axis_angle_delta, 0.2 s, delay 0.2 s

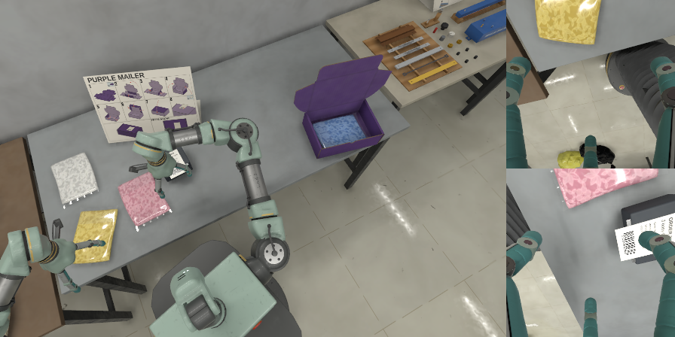R 488 -142 980, -1 -1 -100, 53 -85 0, 123, tips 0 -70 147, 60 34 147, -60 35 148. L 427 235 1014, 0 0 -100, 0 -100 0, 142, tips 0 82 147, 71 -41 147, -71 -41 147. Base. Camera -43 -73 1978, 32 -29 -90, -67 -75 0

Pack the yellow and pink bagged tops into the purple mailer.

right position: 7.0 10.7 -4.1; rotation: 0.01 -0.01 1.00 37.7; gripper: 14.2; thumb: 0.0 -1.3 -0.1; index: 1.1 0.7 -0.1; middle: -1.1 0.6 0.0
left position: -0.1 0.0 0.1; thumb: 0.0 0.0 0.0; index: 0.0 0.0 0.0; middle: 0.0 0.0 0.0
